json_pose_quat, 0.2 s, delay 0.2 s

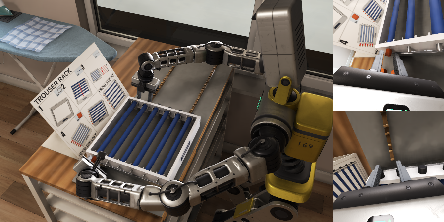R 607 -72 56, 11 0 -99, -99 1 -11, 42. L 630 325 62, 44 -73 -52, -76 0 -65, 28. Base. Camera 67 906 1063, 29 -65 -70, -92 -39 -2
{"right": {"position": [0.607, -0.072, 0.056], "rotation": [0.037, -0.703, 0.709, -0.038], "gripper": 0.042}, "left": {"position": [0.630, 0.325, 0.062], "rotation": [0.042, 0.512, -0.706, 0.488], "gripper": 0.028}, "base": [0.000, 0.000, 0.000]}

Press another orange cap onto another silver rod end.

{"right": {"position": [0.607, -0.069, 0.056], "rotation": [0.040, -0.704, 0.709, -0.036]}, "left": {"position": [0.608, 0.349, 0.069], "rotation": [-0.034, 0.443, -0.789, 0.424]}}
